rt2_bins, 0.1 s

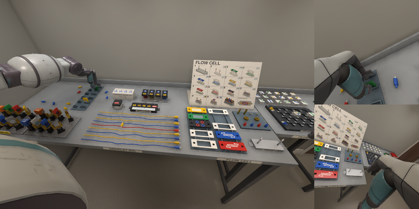R 629 -230 222, 0 0 -100, 100 0 0, 119, tips 21 -14 152, 30 130 154, 6 130 155. L 583 924 63, 6 6 -100, -77 -64 -8, 7, tips 21 -39 153, 23 -78 155, 9 -54 93. Base. Head 36 40. Camera 198 50 560, 62 45 -64, 59 -81 0

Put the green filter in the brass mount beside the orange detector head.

0 128 128 128 128 128 128 0 128 128 128 128 128 128 128 128 128 128 128 125 128 128 128 254 128 127 128 128 130 128 128 128 128 128 128 128 128 128
